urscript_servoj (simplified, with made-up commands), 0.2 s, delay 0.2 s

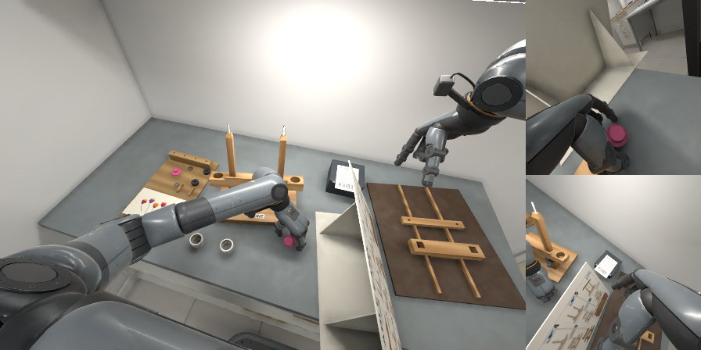R joints 101 81 -93 117 103 -70 53, 523 -191 336, -46 8 -88, 89 6 -46, 70, tips 17 -13 122, 29 103 124, 6 44 75, -13 40 67. L joints 27 33 -48 97 75 -72 -59, 446 31 18, -4 0 -100, 28 96 -1, 36, tips 17 -11 124, 27 -82 125, 6 -44 75, -13 -40 67. Torso joints 693. Base. Head 17 49. Camera 125 23 684, 63 19 -75, 29 -96 0
right: servoj([1.7608, 1.4132, -1.6223, 2.0361, 1.8061, -1.2183, 0.9219])
right: rq_move(68)
right: set_thumb([0.017, -0.013, 0.122])
right: set_index([0.029, 0.103, 0.124])
right: set_middle([0.006, 0.044, 0.075])
right: set_ring([-0.013, 0.040, 0.067])
left: servoj([0.4799, 0.5688, -0.8311, 1.6958, 1.3087, -1.2511, -1.0358])
left: rq_move(159)
left: set_thumb([0.017, -0.011, 0.124])
left: set_index([0.027, -0.082, 0.125])
left: set_middle([0.006, -0.044, 0.075])
left: set_ring([-0.013, -0.040, 0.067])
set_torso([0.693])
set_base([0.000, 0.000, 0.0000])
set_head([0.2959, 0.8550])

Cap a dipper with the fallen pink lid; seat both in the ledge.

right: rq_move(69)
right: set_index([0.029, 0.106, 0.123])
right: set_ring([-0.013, 0.040, 0.066])
left: rq_move(182)
left: set_thumb([0.017, -0.016, 0.124])
left: set_index([0.027, -0.075, 0.125])
set_base([0.000, 0.000, -0.0002])
